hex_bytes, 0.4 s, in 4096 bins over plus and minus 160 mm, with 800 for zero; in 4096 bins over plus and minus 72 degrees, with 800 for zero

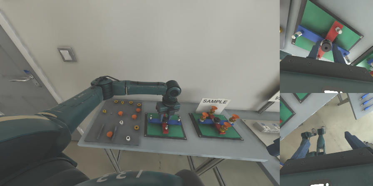R 380 247 70, 0 100 0, 91 0 -42, 110. L 144 443 338, 0 100 0, 98 0 22, 40. Base. Camera 505, 0 61 80, 100 0 0

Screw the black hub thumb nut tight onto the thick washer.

8008008008008008000007FD7FD7FF80280727DA32800800800
